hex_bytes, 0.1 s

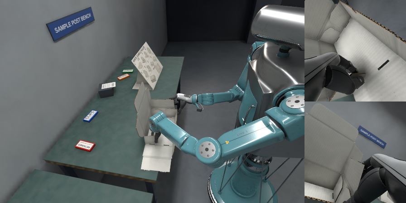R 56 701 841, -70 71 4, -63 -65 42, 72, tips 15 -13 123, 16 104 124, 6 44 74. L -68 775 631, -28 93 -25, -1 -26 -97, 18, tips 26 -48 120, 22 -61 124, 2 -102 126. Base. Camera 1604, -6 61 79, 99 10 0

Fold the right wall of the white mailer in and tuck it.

80381180A80D8297D741B8008008007FE7F180D800800800800800800800800800F8E800800800800800800800800800800800800
